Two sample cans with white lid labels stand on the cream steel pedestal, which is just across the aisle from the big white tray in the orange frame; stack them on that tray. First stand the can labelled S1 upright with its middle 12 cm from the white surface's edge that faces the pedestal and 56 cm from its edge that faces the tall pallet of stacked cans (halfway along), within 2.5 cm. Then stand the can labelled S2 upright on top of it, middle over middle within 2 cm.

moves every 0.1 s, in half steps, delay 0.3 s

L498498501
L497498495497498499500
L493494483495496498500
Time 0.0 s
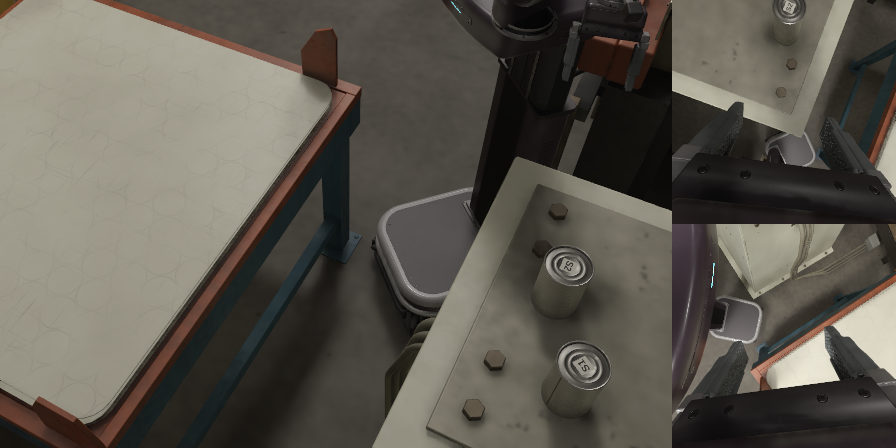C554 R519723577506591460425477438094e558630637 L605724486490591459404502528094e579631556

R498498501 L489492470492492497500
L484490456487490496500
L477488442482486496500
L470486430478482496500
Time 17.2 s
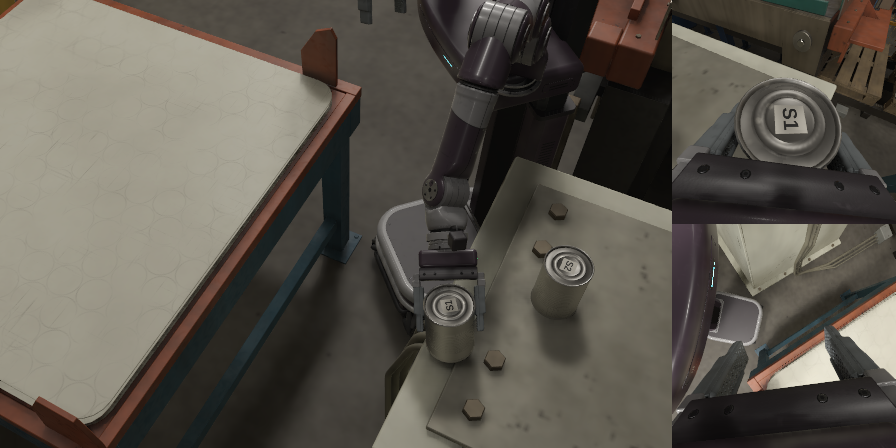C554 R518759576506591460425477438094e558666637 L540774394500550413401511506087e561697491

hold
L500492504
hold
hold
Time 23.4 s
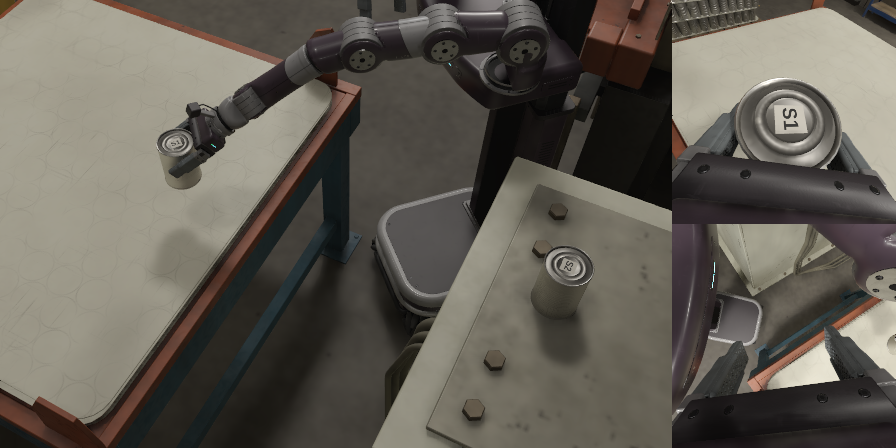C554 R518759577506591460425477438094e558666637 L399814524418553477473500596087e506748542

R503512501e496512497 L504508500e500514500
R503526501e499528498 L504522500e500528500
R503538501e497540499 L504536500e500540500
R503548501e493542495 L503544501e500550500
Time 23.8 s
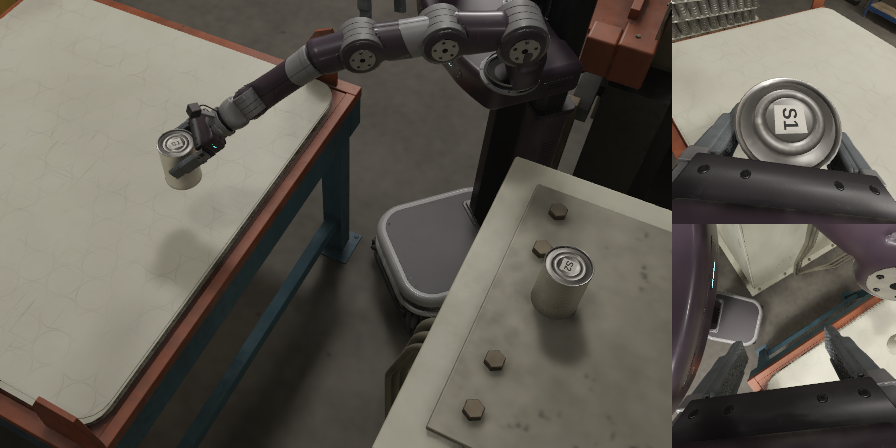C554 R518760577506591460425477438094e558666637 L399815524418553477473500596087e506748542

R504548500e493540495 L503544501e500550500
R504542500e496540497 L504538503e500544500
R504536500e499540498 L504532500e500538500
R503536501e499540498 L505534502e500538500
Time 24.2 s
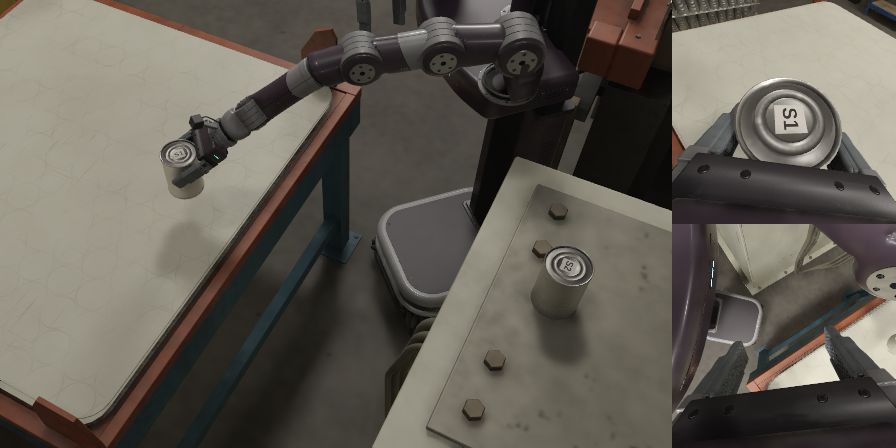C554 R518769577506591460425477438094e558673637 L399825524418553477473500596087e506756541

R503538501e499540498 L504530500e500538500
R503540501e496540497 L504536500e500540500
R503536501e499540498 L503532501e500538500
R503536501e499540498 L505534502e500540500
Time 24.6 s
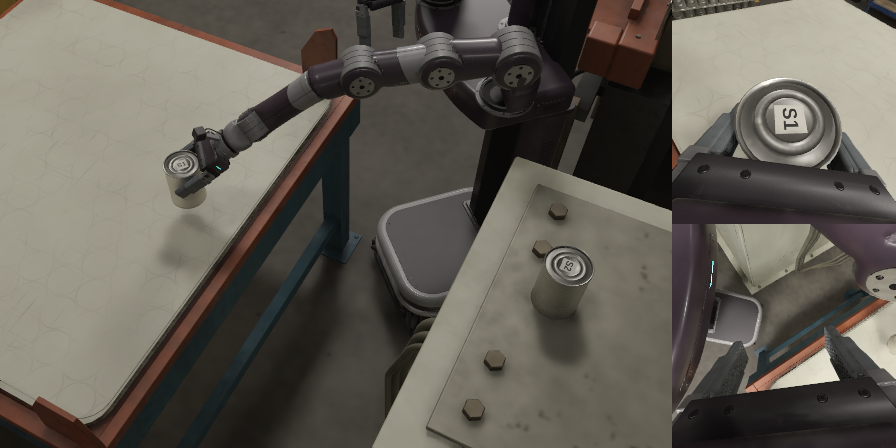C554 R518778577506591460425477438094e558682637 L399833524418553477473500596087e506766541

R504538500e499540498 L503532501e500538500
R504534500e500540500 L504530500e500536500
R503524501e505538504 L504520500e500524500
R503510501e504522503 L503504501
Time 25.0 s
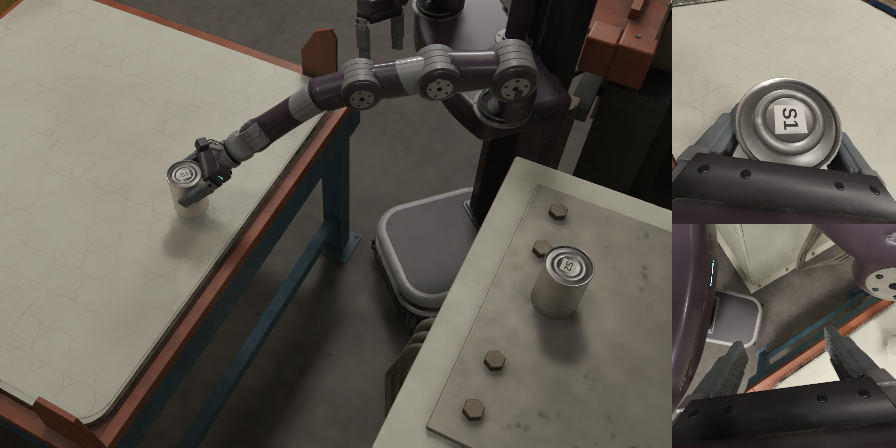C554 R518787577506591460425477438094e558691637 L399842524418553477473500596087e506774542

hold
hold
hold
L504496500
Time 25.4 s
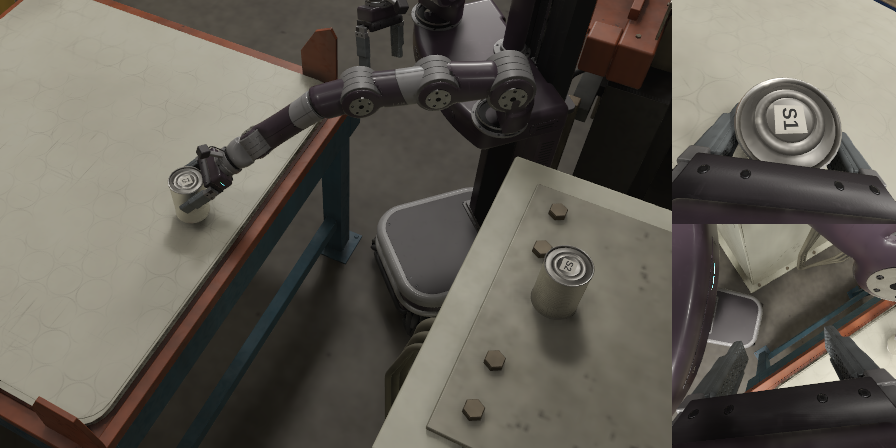C554 R518791577506591460425477438094e559698638 L399846524418553477473500596087e506780541

hold
L504498500499500503500
L504502500
L504504500
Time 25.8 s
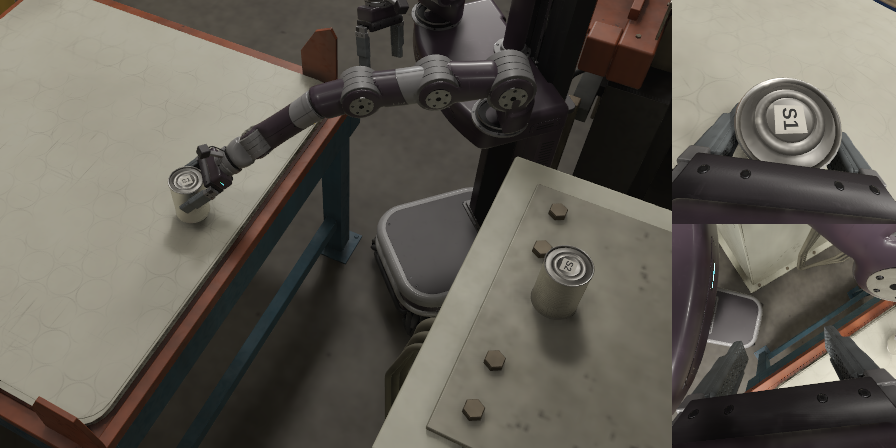C554 R518791577506591460425477438094e558698637 L399846524418553477473500596087e506780541

L504504500
L504504500
L503502501
L503502501
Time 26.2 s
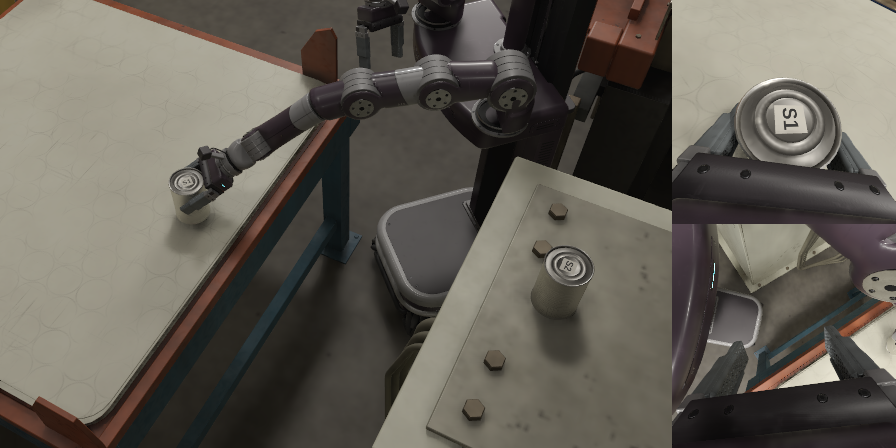C554 R518791577506591460425477438094e558698637 L399848524418552477473500596087e506781541

L504502500
L504504500
L504494500
hold
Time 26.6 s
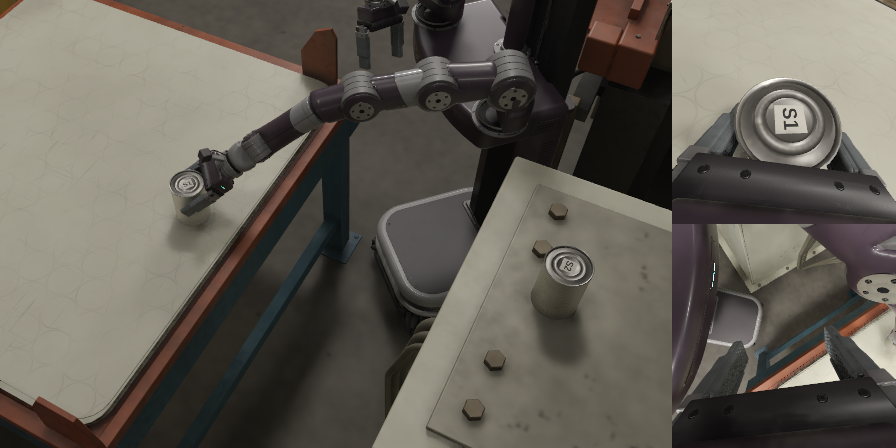C554 R518791577506591460425477438094e558698637 L399849524418552477473500596087e506783541

hold
hold
L503494501
hold
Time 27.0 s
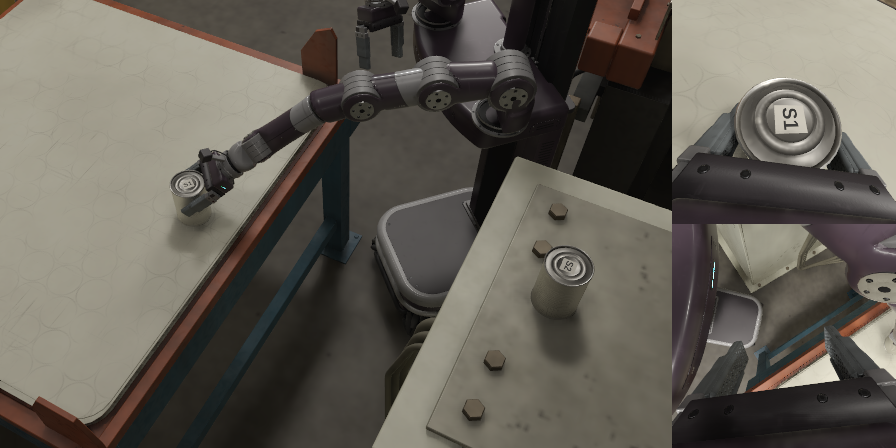C554 R518791577506591460425477438094e558698637 L399850524418553477473500596087e506783541

L501496502500500500510
hold
hold
L510498502
L517492502
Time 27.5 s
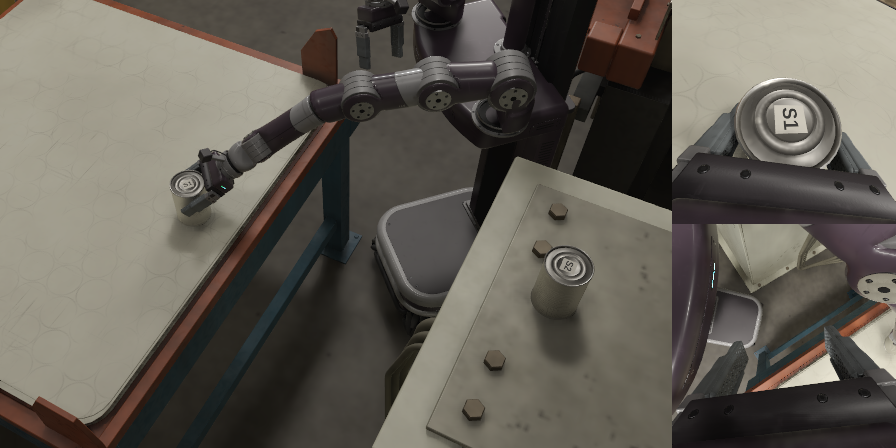C554 R518791577506591460425477438094e558698637 L399849524418552477473500596094e506783541

L528482506
L540474511
L549464513500498500500
L557458513
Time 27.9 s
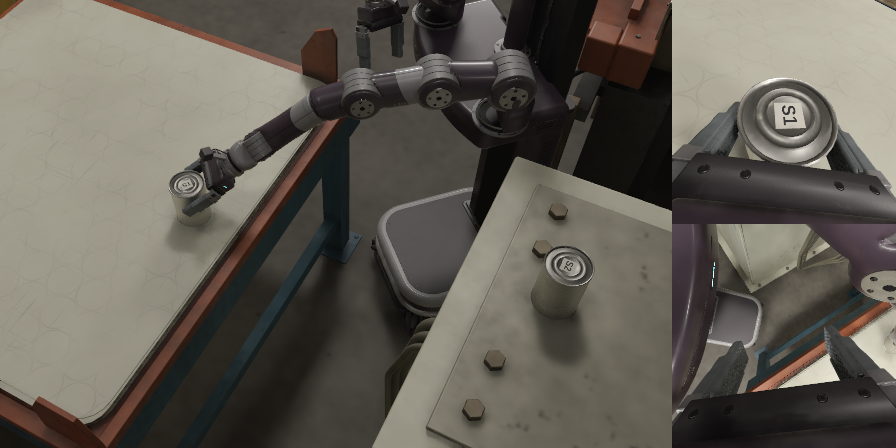C554 R518791577506591460425477438094e558698637 L400848524418552477473500596094e506780542

L555456514
L548460511
L538470508
L526478507
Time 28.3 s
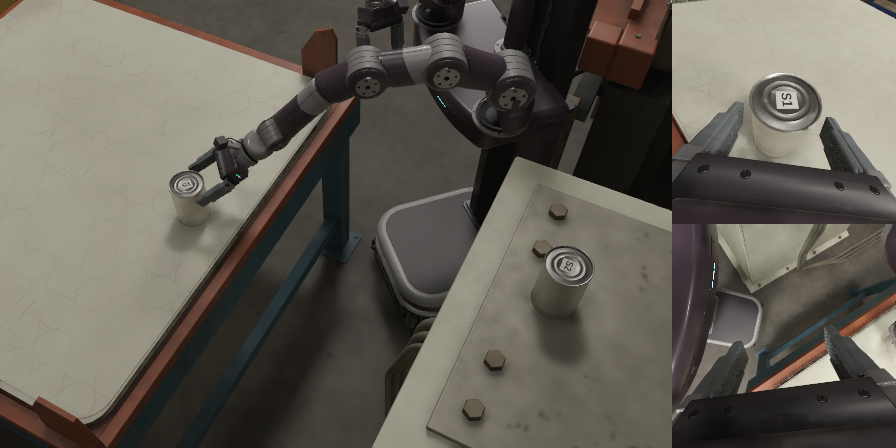C554 R518791577506591460425477438094e558698637 L410841527418552477473500596094e510765543

L515488503
hold
hold
hold
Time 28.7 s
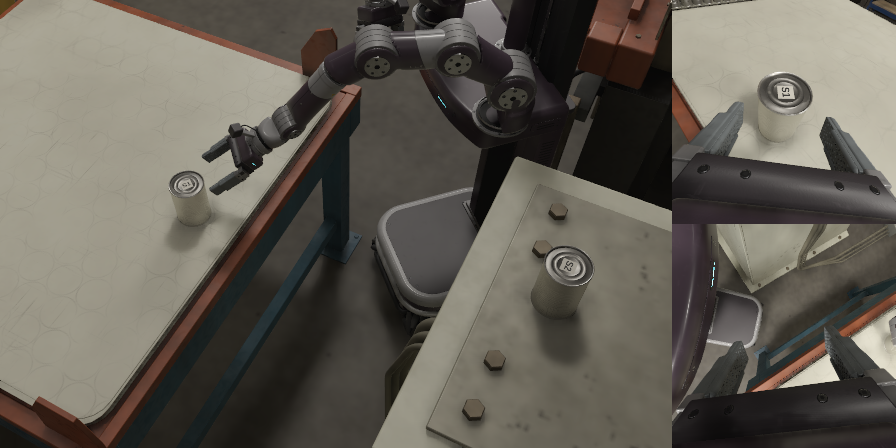C554 R518791577506591460425477438094e558698637 L418834529418552477473500596094e514754545

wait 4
L500498500
hold
hold
L513492491500498500500
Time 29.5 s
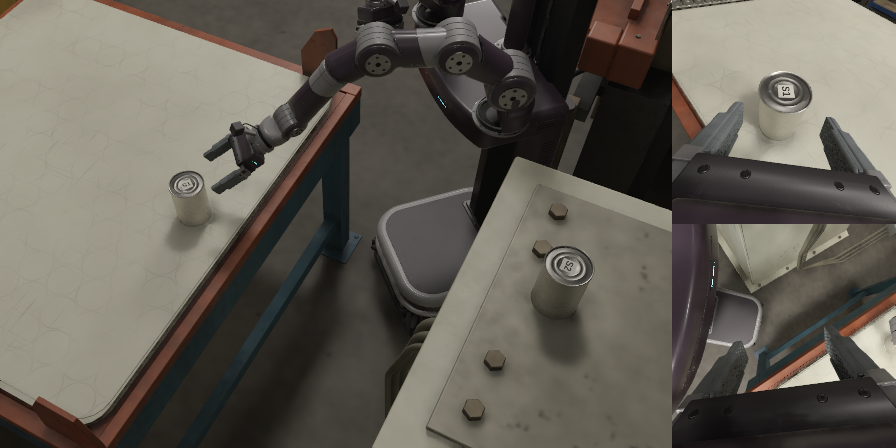C554 R518791577506591460425477438094e558698637 L419834529418552477473500596094e514754545

L527486482500494500500
L541480470500488500500
L553474459500484500500
L567468447500480500500
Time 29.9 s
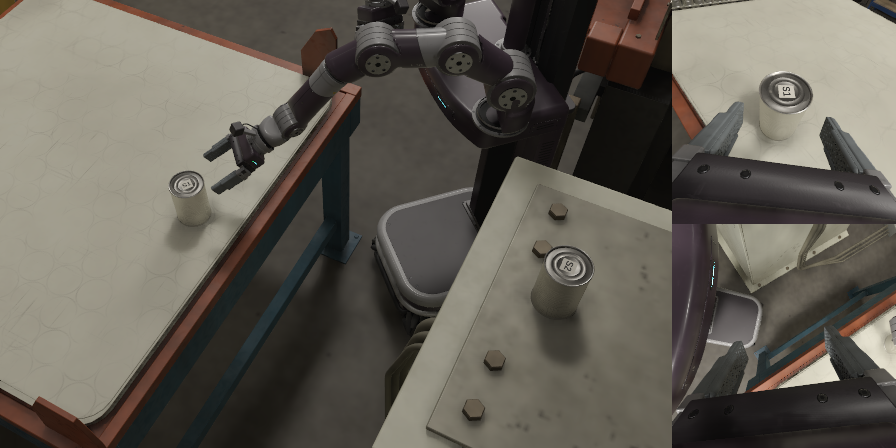C554 R518791577506591460425477438094e558698637 L419834528418552476472500596094e515753544

L580464436500478500500
L587460433500476500500
Re502500499 L589460433500474500500e536440483
L592460434499474498500
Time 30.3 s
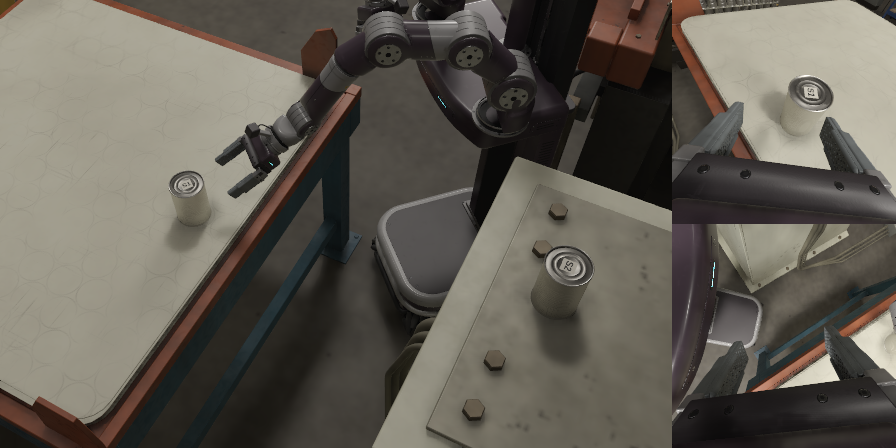C554 R518791577506591460425477438094e558698637 L430828520421552468462500592094e520744542

L593460436499474498500
L593458436500474500500
L594458438500474500500
L595460440499474498500
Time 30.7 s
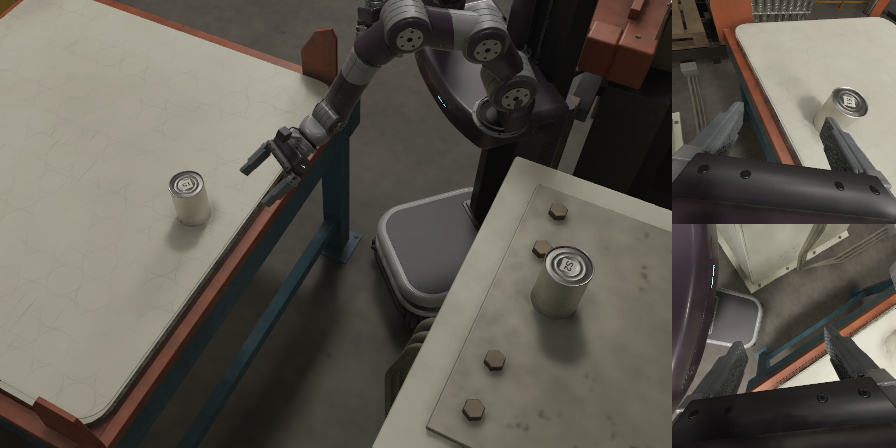C554 R518791577506591460425477438094e558698637 L449820506428552455447500585094e528732538

L598460440499474498500
L598460440499474498500
L598460442499474498500
L599458444500474500500
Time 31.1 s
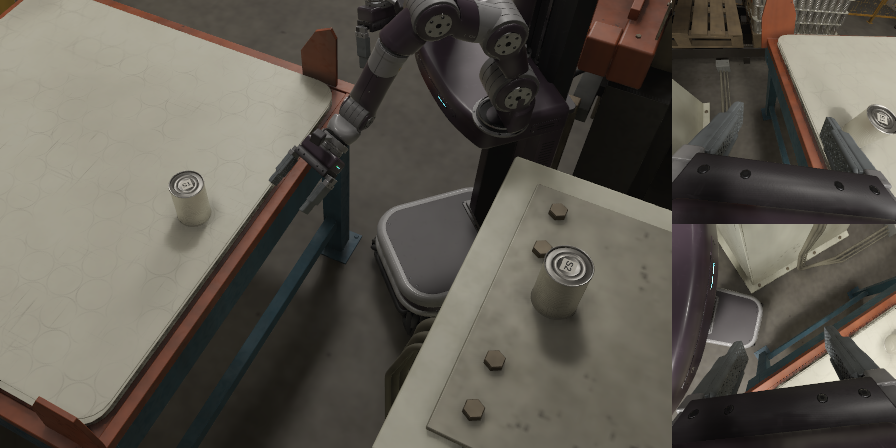C554 R518791577506591460425477438094e558698637 L469811493437552443432499574094e540721535

L600458446500472500500
L601460448499472498500
L599460448499474498500
L599458448500474500500
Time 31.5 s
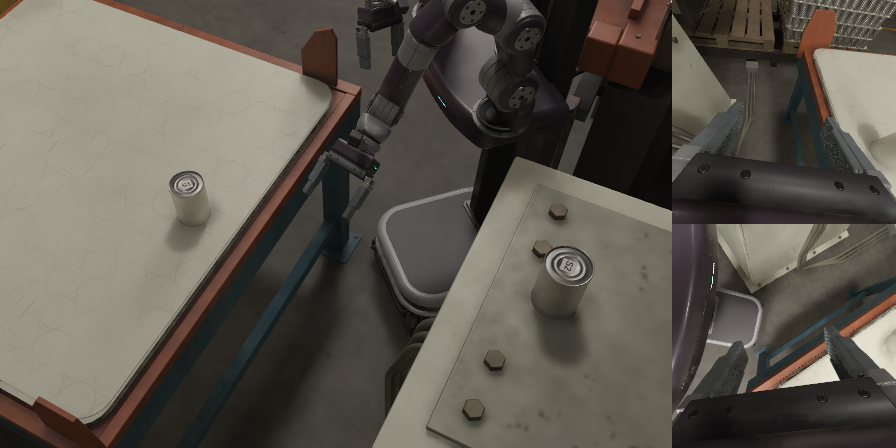C554 R519791577506591460425477438094e558698637 L490803481448552432420499561094e553713534

L602458449500474500500
L601458452499474498500
Re500502500 L602456454499472498500e544474515
L603456456500472500500e541476519
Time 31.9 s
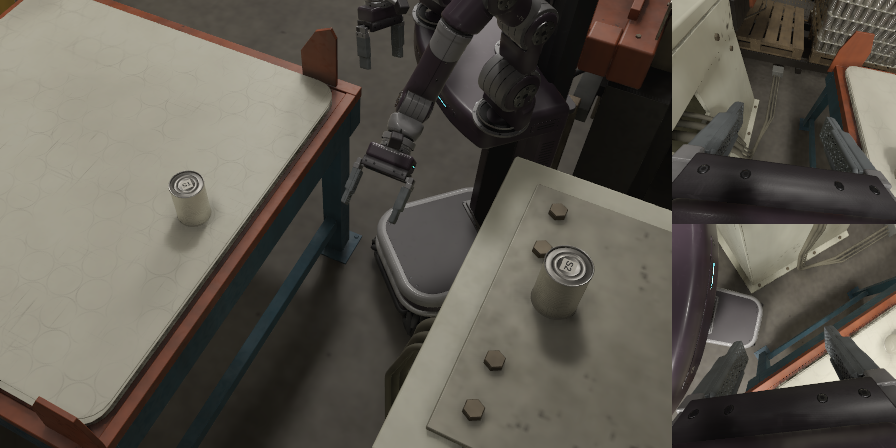C554 R519791577506591460425477438094e558698637 L511794469462553424411499545094e567707535

L603458456499472498500e540484524
L604458457499472498500e534490527
L605456459499472498500e529490526
Re499500498 L605456459500472500500e521488523
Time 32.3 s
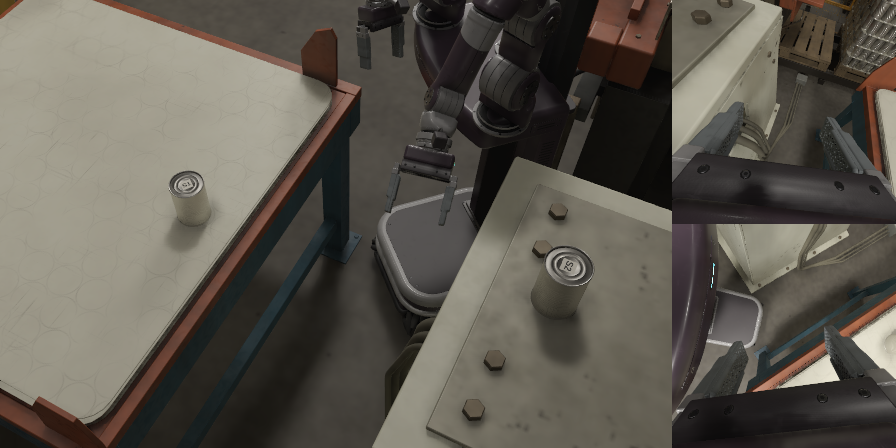C554 R519791577506591460425477438094e558698637 L533785459476553419404499528094e578702539

L603456460500474500500
L604458462499474498500
L601458465499472498500
L590462469499474498500
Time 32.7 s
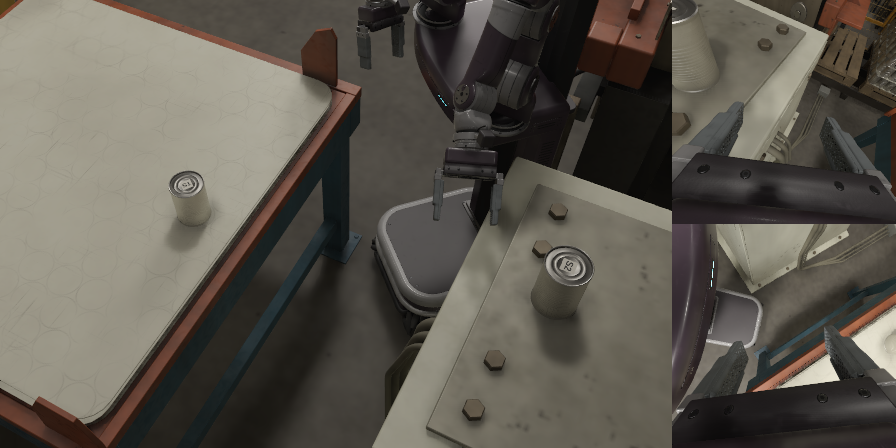C554 R519791577506591460425477438094e558698637 L555776450492553416400499509094e585700545

L578466473499478498500
L565470478499482498500
L553474484499486498500
L537482490500490500500
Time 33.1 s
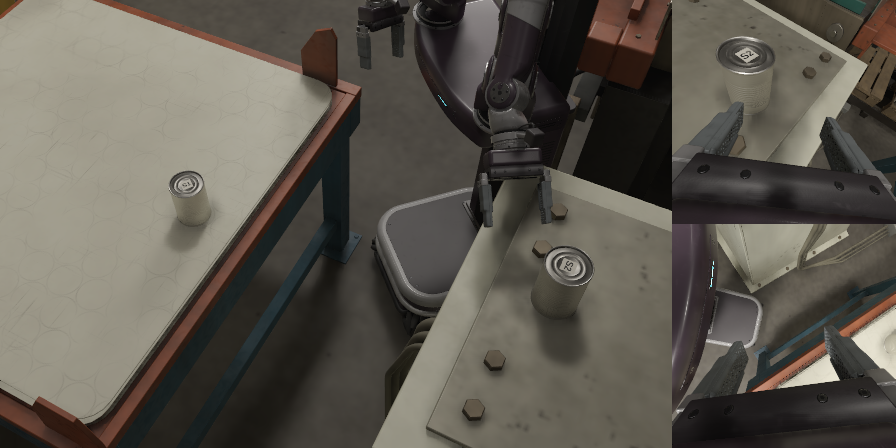C554 R519791577506591460425477438094e558698637 L576768443507554416400499491094e586698547

L526488493500492500500
L514492497
hold
hold
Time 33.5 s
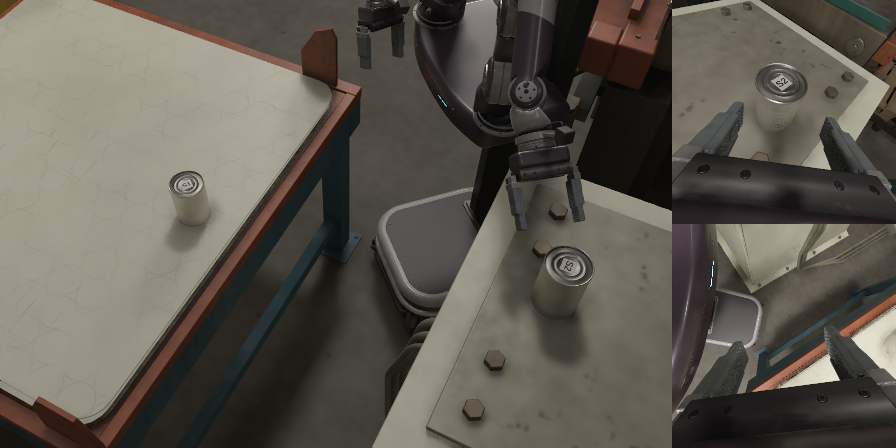C554 R519791577506591460425477438094e558698637 L588763439516554417402499481094e586697547

hold
hold
L498498501
L496498502
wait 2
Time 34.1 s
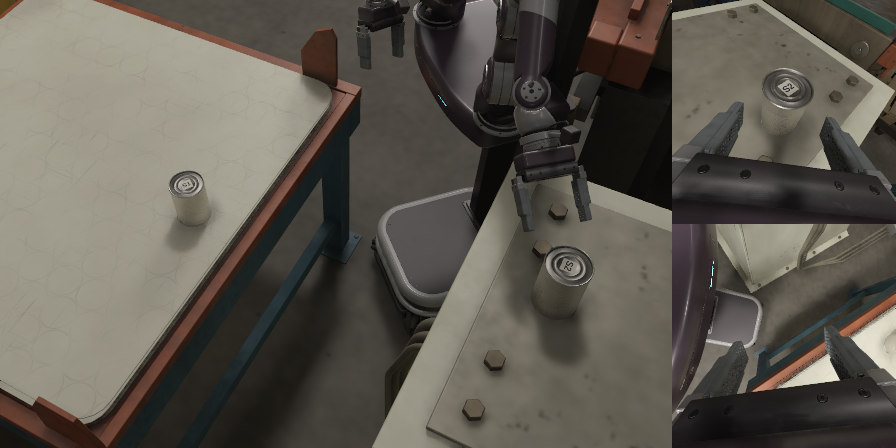C554 R519791577506591460425477438094e558698637 L590762438518554418402500479094e586697546

hold
L502508490
L504518478
L506530463
L509538452
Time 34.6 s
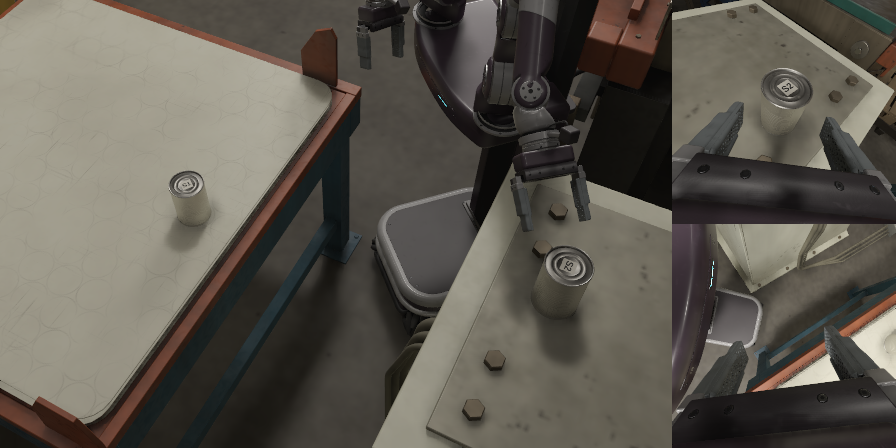C554 R519791577506591460425477438094e558698637 L589762438518554417402500479094e586697546

L510540450
L510538450
L511532456
L508526462
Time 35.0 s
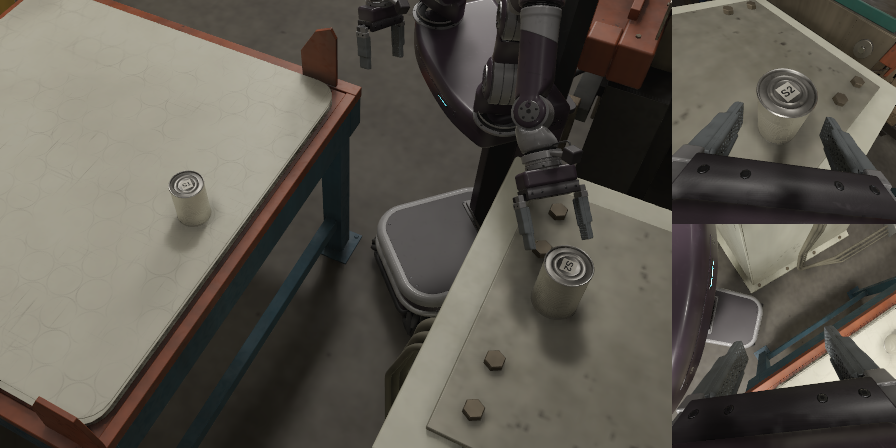C554 R519791577506591460425477438094e558698637 L591769430518554418402500479094e585699536

L507518469
L505514475
L502510483
L502506490
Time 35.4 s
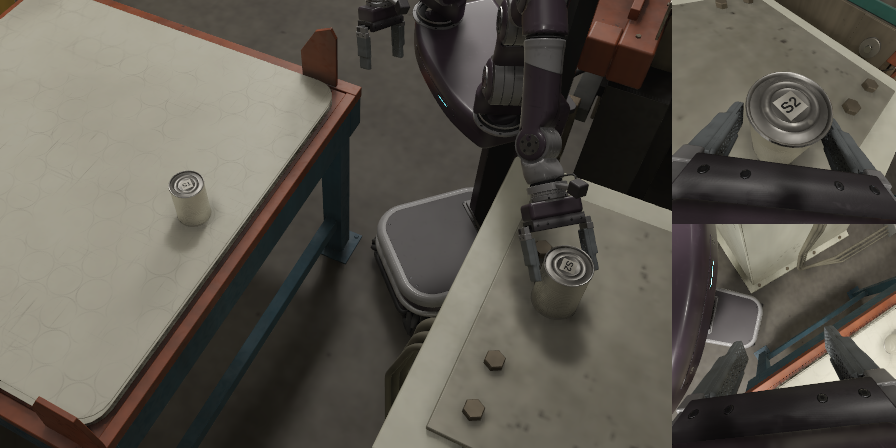C554 R519791577506591460425477438094e558698637 L593777420518554418402500479094e585704524

hold
L500496500
hold
L499498503500500500460
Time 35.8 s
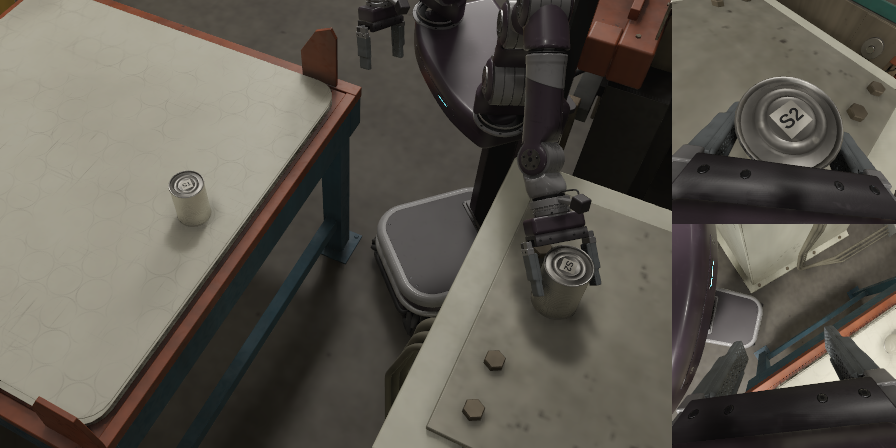C554 R519791577506591460425477438094e558698637 L594780416518554418402500479094e585706519

L499498503500500500460
L499498503500500500490
L499498503500500500490
L499496503500500500490
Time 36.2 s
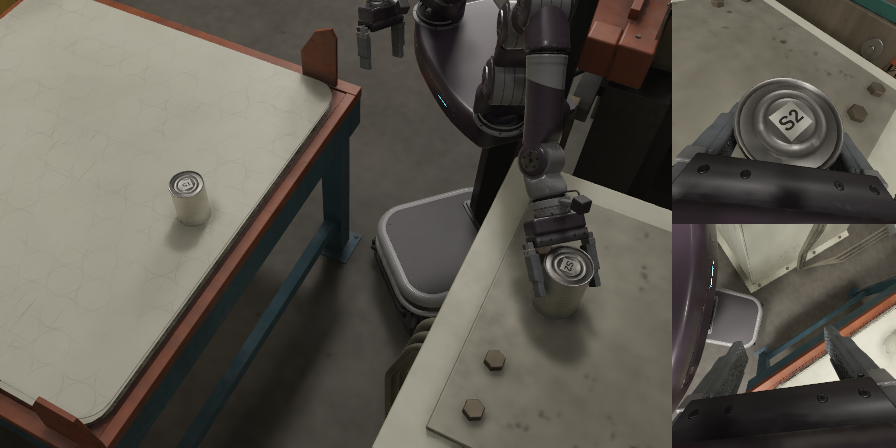C554 R519791577506591460425477438094e558698637 L594779415518554418402500479087e585706518

L499486503
L499470503
L499454503
L500448504497500499500
L500456504
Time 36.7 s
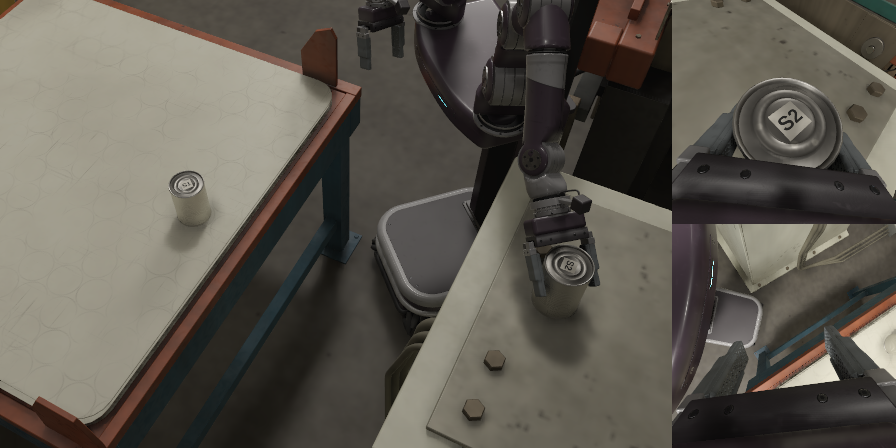C554 R519791576506591460425477438094e558698637 L594778415518554418402500479087e585706519

L501468502
L500482500
L499492503
hold
